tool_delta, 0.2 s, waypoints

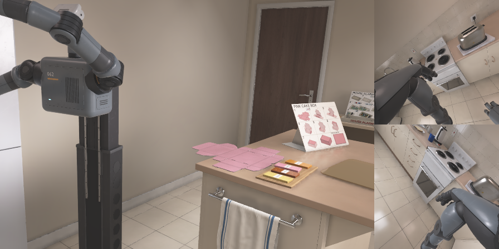R -843 400 1181, 5 99 9, -31 10 -95, 96, tips 17 -13 122, 29 106 123, 6 107 125, -18 107 121. L -800 79 1060, 0 100 0, 39 0 92, 96, tips 17 13 122, 29 -106 123, 6 -107 125, -18 -107 121. Base. Camera 557, 1 22 98, 100 -5 0

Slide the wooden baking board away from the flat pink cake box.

R502501500499500500500t500500500i500500500m500500500r500500500 L499499500500500500500 B515500529
